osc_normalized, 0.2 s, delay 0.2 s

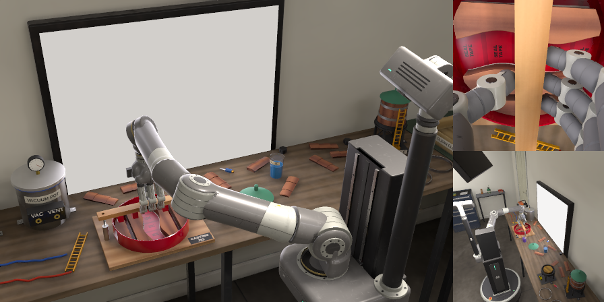R 432 -519 127, 0 4 -100, 1 100 4, 24, tips 0 -24 175, 30 23 178, 0 23 178, -30 24 178. Base. Camera 776 955 1226, -34 -79 -51, -92 39 1

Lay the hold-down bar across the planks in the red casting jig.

[-0.005, -0.001, -0.011, 0.000, 0.000, 0.000, 0.88, 0.000, 0.000, 0.000, 0.000, 0.000, 0.000, 0.000, 0.000, 0.000, 0.000, 0.000, 0.000, 0.000, 0.000, 0.000]
